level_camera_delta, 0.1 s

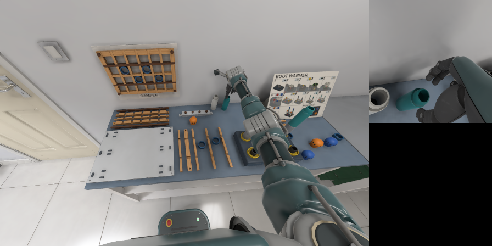R 296 528 662, 0 100 0, 57 0 82, 52, tips 15 13 124, 24 80 125, 6 80 125, -10 40 66, -22 39 60. Base. Camera 666, 0 78 62, 100 0 0

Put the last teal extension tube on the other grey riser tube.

R501527500500500500500t500500500i500501500m500501500r500500499l500500500 B500500500
